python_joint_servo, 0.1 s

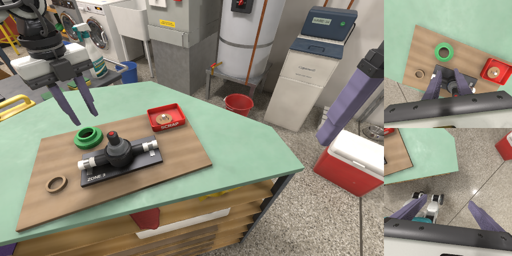R joints -19 132 42 114 132 -88 46, 356 -259 251, 0 0 -100, 0 -100 0, 128. L joints 116 52 -110 89 -74 91 89, 495 319 144, 0 -1 -100, 81 -58 0, 38. Torso joints 364. Base. Camera 151 6 456, 71 5 -70, 7 -100 0
right.servo_j([-0.334, 2.300, 0.741, 1.987, 2.305, -1.529, 0.796])
right.gripper.move(0.128)
left.servo_j([2.021, 0.910, -1.918, 1.559, -1.296, 1.589, 1.554])
left.gripper.move(0.038)
torso.move(0.364)
base.move(0.000, 0.000, 0.000)

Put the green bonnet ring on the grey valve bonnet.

right.servo_j([-0.334, 2.301, 0.742, 1.985, 2.307, -1.531, 0.795])
left.servo_j([1.974, 0.929, -1.963, 1.467, -1.328, 1.526, 1.436])
left.gripper.move(0.078)
torso.move(0.363)
